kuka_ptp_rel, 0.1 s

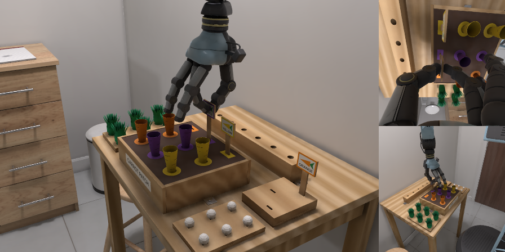R joints -50 63 -25 117 -102 -24 -51, 509 246 162, -5 -1 -100, -98 -21 6, 0, tips 0 -12 175, 30 98 176, 0 10 178, -30 94 176. Torso joints 814. Camera 217 -503 472, 28 87 -42, 95 -31 0

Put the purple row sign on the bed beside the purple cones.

PTP_REL {A1 0.16, A2 0.34, A3 0.21, A4 -0.25, A5 0.24, A6 0.13, A7 -0.20}
